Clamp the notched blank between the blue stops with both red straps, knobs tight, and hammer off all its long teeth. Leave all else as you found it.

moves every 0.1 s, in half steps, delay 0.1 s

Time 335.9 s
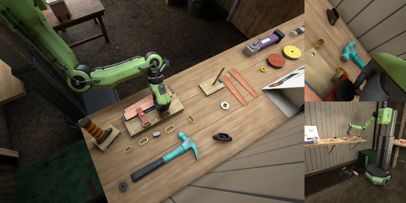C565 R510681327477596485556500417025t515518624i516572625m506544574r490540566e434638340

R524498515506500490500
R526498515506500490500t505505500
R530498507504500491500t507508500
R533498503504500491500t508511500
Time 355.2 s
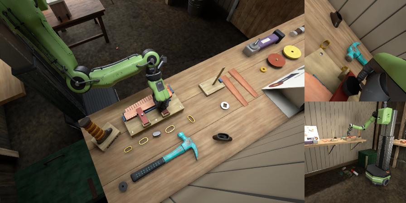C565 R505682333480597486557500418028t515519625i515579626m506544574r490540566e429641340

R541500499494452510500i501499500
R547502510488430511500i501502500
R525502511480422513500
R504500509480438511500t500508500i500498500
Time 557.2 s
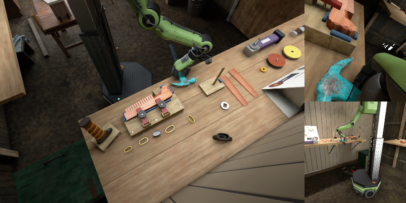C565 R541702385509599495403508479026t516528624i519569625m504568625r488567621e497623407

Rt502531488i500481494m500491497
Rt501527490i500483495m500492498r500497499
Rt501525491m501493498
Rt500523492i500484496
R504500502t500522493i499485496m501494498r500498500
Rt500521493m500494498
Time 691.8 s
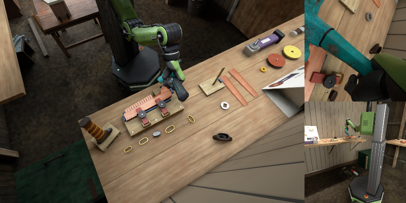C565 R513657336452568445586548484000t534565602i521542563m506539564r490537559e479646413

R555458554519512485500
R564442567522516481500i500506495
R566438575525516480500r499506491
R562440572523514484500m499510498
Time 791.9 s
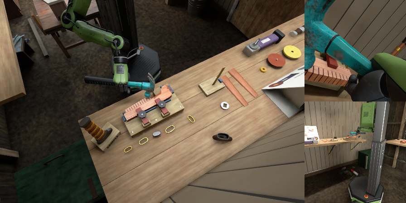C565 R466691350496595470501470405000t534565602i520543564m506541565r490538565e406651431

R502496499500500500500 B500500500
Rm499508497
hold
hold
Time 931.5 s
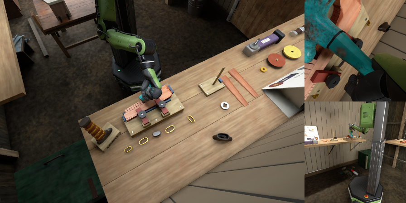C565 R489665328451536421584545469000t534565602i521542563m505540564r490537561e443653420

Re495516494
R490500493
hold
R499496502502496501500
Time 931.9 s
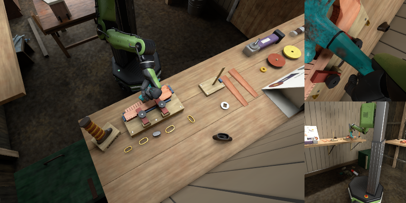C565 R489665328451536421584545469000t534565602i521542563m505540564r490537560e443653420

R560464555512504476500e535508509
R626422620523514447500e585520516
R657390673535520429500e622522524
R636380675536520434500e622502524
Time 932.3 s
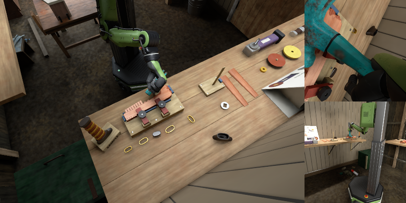C565 R500660339455550426589532467000t534565602i521541563m505539563r490537558e450655422

R534466546511502487500
R420576382480480548500
R330644295466468586500
R287644300466464594500e356486479
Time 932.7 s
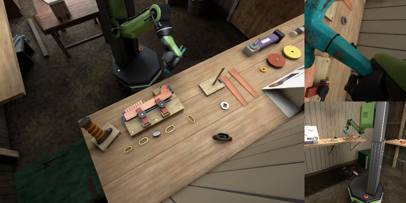C565 R504657342456551426589531468000t534565602i521541563m505539563r490537558e449654422

R357580389479476560500e409494488
R503490509503500499500
Re484494497
R489496488m500510499e490504497
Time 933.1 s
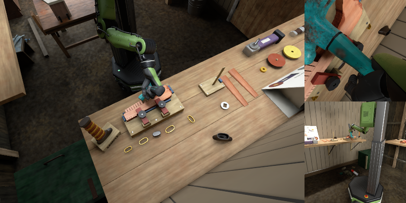C565 R490665329452535420583547471000t534565602i521542563m505540564r490537559e443652421

R493506496e496516499
Re494516498
R492504493
hold
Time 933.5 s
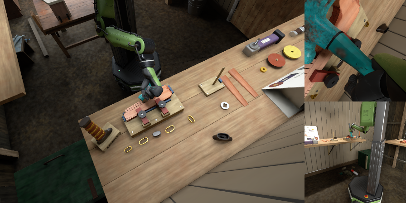C565 R490664328453536420584545471000t534565602i521542563m505540564r490537560e443650421

hold
R538478537510504482500
R608440602524516451500e570514516
R655396660535526429500e613518521
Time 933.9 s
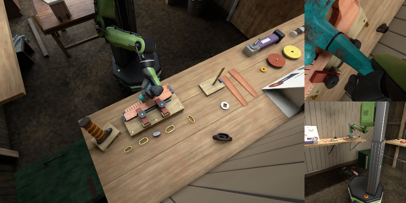C565 R495662333453544423587539469000t534565602i521542563m506540563r490537558e448650423

R657378692544526426500e638512527
R575430595523510467500e574498513
R455548429490486531500i499504496r499506492
R352634312469468576500
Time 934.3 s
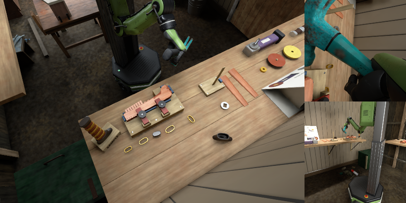C565 R517647358463568437592516463000t534565602i521541563m506539563r490537558e460652425

R295644292465462592500e361488475
R317602349471466577500r499506493e389490479
R482512492496492511500i500505496e486514498
R495490490496496499500
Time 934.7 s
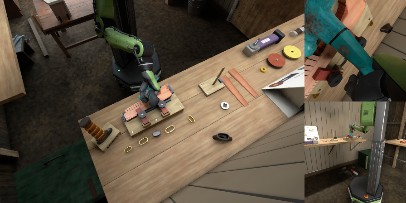C565 R490666329452537421583548472000t534565602i520542564m505540564r490537560e444650422

R490494486499498497500e490496499
R490496491r500506490e494506498
Rm500509498e497518497
Re495516496
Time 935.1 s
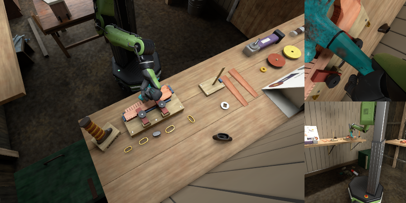C565 R489665328452538421584546471000t534565602i520542563m505540564r490537561e444647422

Ri501504496
R492502493501496503500
R508494509506500495500
R573470561521512473500r499506489e552508508
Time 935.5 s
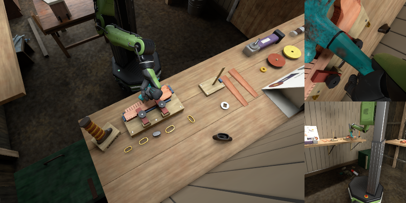C565 R490665328452538421584546471000t534565602i521542563m506540564r490537560e444647422

R638438619537526449500i500503496e606514515
R673408668549532438500
R643404646545524451500
R526492510511494504500r499506492e534488498
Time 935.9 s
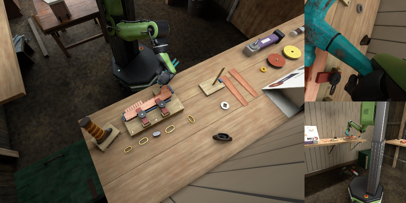C565 R515654353458570442590525464000t534565602i521542563m506540563r490537558e466647426

R401588362479466554500e440500472
R307628296463454583500i499504496e382504462
R273594302458452585500m499510499e367484468
R388536416480474542500e433494487
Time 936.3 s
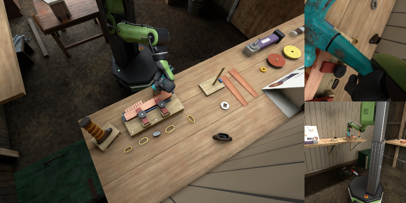C565 R497665331450547427584548474000t534565602i521542563m506540563r490537558e454646421

R503490505498498499500r499506487
hold
hold
Rr500506490
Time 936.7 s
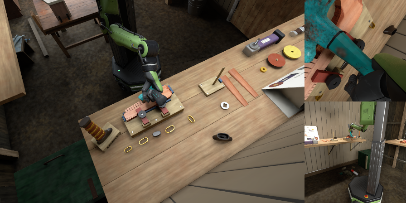C565 R491666326449539423581553474000t534565602i520542563m505540564r490537561e449645420

hold
R500498500500496500500
R554468549510508476500r499506489
R623428615523522447500
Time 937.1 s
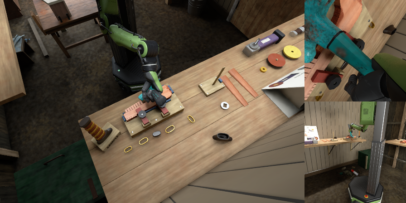C565 R491666326449540424581552473000t534565602i520542563m505540564r490537560e449645420

R662392671533532429500i500503495
R649382685537532430500
R548458566515508478500
R429566400484478539500r499506492e446500485
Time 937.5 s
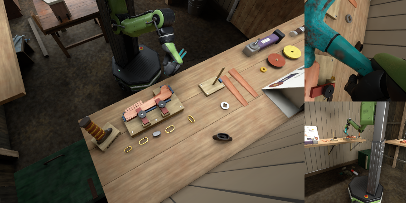C565 R519648358462573444591518462000t534565602i520541563m505539563r490537558e466646426

R335636307467460578500m500510500
R293636306466456586500
R336582370475464565500i500504496r500506493
R492502504500494506500e494502500
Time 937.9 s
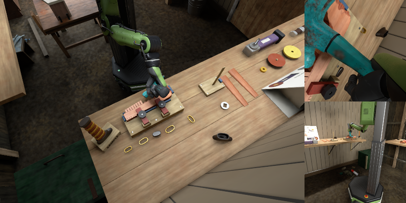C565 R489667325450539423581552474000t534565602i520542563m506540565r490537564e449645421

R491490489496496499500
R489494488499498497500e490500499
R492496491e494506498
Rr499506490e497518497
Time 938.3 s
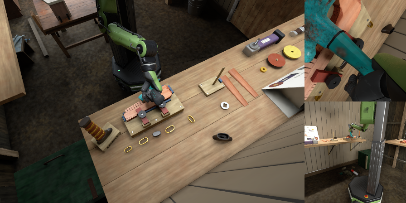C565 R490666326450540423582550473000t534565602i521542563m506540564r490537561e448644421

hold
R519492514508502494500
R588470574526516471500
R651440632541528450500m499509499r499506491
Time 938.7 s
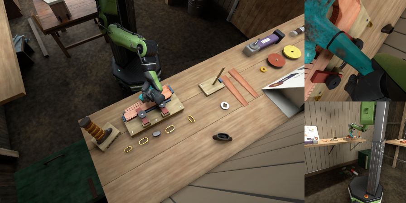C565 R492665328449544426583548472000t534565602i521542563m506540564r490537559e453645421

R676410673552534443500
R624428627542522465500e608482517
R499510483507490513500e514496490
R380594351475460553500
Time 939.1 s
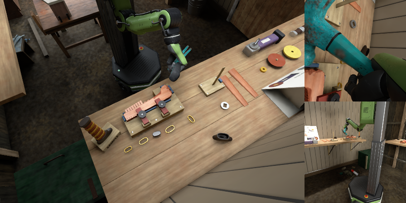C565 R520654355455574449589532467000t534565602i521541563m505540563r490537559e469644424

R304600297460450573500e377498463
R281572313457450576500
R393526420479474540500
R504492501499498497500r500504487
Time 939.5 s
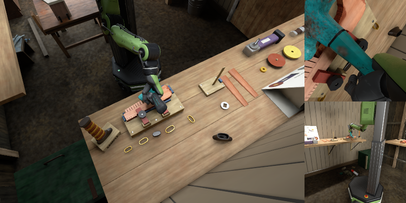C565 R492667325448542426578558478000t534565602i520542563m505540565r490537561e454642419

Rr500506490
Ri501504496m500509498
hold
hold
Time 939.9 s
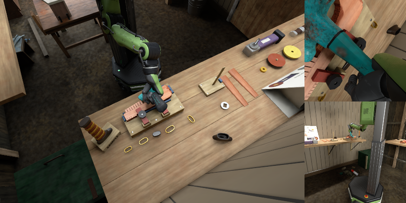C565 R491667324447542426579556476000t534565602i521542563m505540564r490537561e454642419

R570464562510508474500
R641424631522524444500i500503496
R669392682531532428500
R634398672532530439500
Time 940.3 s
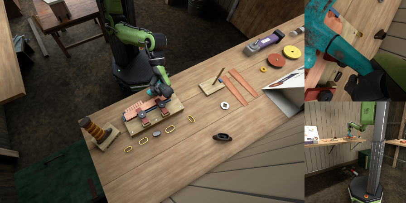C565 R508659340452561437588538470000t534565602i521542564m506540563r491537557e464645423

R526486538507500492500i499504495
R407588376479468548500r498506493
R315632296464454581500
R274608300459452583500
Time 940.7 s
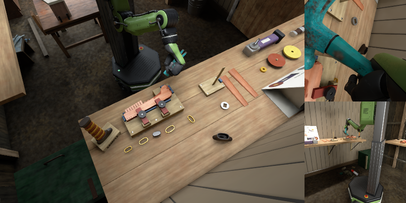C565 R505661338452555432586543473000t534565602i521542563m506539563r490537557e455645421

R370544402
R503490509503500499500r499504487
Rr500506491
R491498489
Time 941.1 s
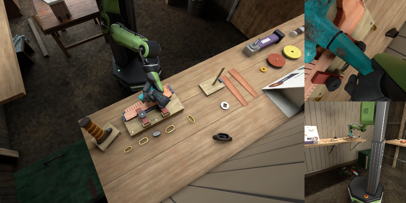C565 R491666325449539423580554475000t534565602i521542563m505540564r490537561e451644420

hold
Rr500506489
R495500494
R541480536507504483500
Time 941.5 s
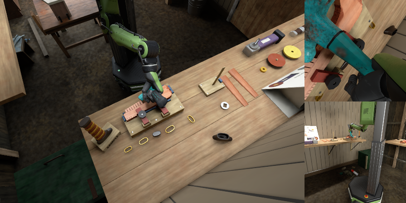C565 R491666325449540424580554475000t534565602i521542563m505540564r490537561e451644420

R614444603523518455500
R662406663535528436500
R664384692542532434500m500510500r499506492e616502537
R576444599522512471500
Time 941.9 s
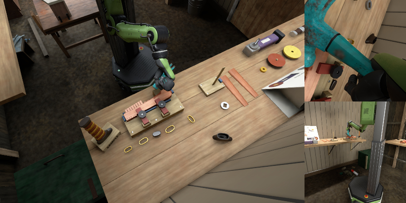C565 R513655348456566439590531469000t534565602i521542563m505540563r490537558e466645426

R452554434491480529500
R346620310467458571500e397496467
R289624292461452584500e375496464
R313582348469460572500e400496472
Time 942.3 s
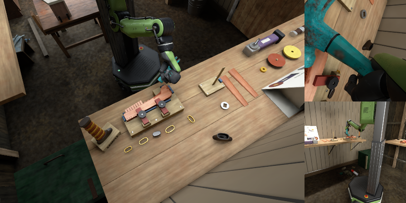C565 R498665332451547426584549476000t534565602i521542563m506540563r490537558e451645421

R481502488496492511500r499506492e489500496
R494494492496496499500m499510499
R489498488e492500499
R490500491i499503496e494508498
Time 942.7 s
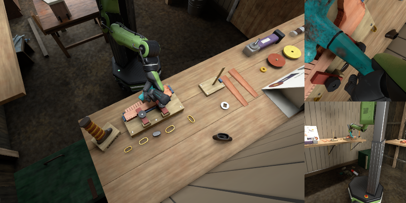C565 R491666326450539423580555476000t534565602i521542563m506540564r490537561e450642421

Re497520497
R495502494e495518496
Rm499509499
R491500495
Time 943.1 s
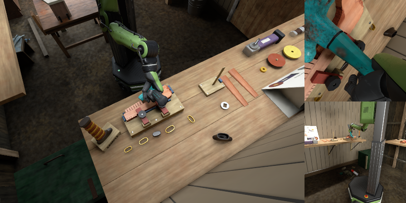C565 R491667326451540423581554476000t534565602i520542563m505540564r490537561e450642421

R514490515506500495500
R583462575520516469500i500502495r500506489
R650426636537532443500
R677394682546540433500
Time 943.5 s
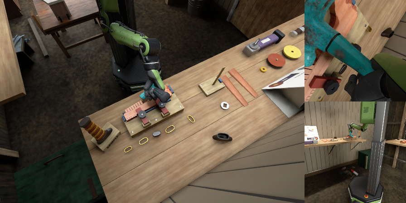C565 R501663335451553431586544473000t534565602i520542563m505540563r490537558e459643423

R631408648540530452500m500510499
R513498506510498501500i500503496
R395594360479466548500e435496473
R316626301464452573500m500510500r499506492e392502463
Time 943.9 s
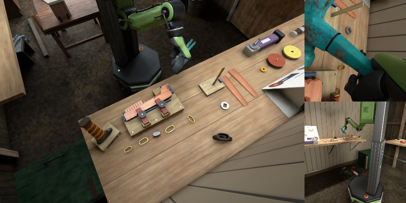C565 R516655350453568444588535469000t534565602i521541563m505539563r490537558e464641424

R287604311464448581500i500504496e388498464
R380538403479468546500e437490480
R536490539511504491500r499506486e519508506
R513490500497500489500r499506487 B500500498
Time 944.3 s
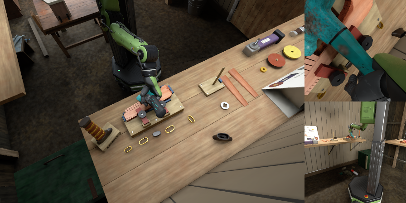C565 R490668324448539424576561479000t534565602i521542564m506540564r490537562e455640420

R479496472r499506491
R471500478r499506491
R499498504499492504500
hold
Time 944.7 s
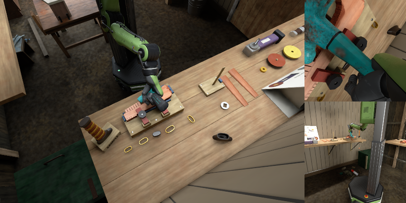C565 R491667324448542425579557477000t534565602i521542563m506540563r490537559e453640419

hold
hold
hold
Ri499503496
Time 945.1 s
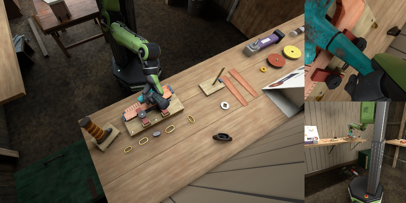C565 R491667324449541425579557477000t534565602i521542563m506540563r490537559e453640419

R501492498500496500500
R513472506498498493500
R527446521496502486500
R542420541497506478500i500503495m499510500
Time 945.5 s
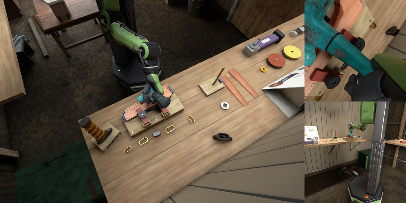C565 R492665324449541424580555476000t534565602i520542563m506540563r490537559e453640419

R551406556498508472500
R551400564498510468500
R543402568500510466500
R533406574500510466500r500506492e512500502
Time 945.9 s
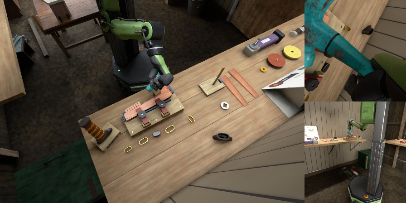C565 R501645335453547425588536468000t534565602i521542563m505540563r490537558e453640420

R526418571502510469500e513506500
R520440561504508476500e515510499
R514454540504504482500e513500500
Re508502501
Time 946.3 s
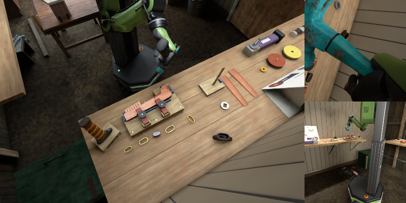C565 R505632347458554427591520463000t534565602i521542563m505540563r490537558e454641420

R506494508
hold
hold
R507500504e508506501
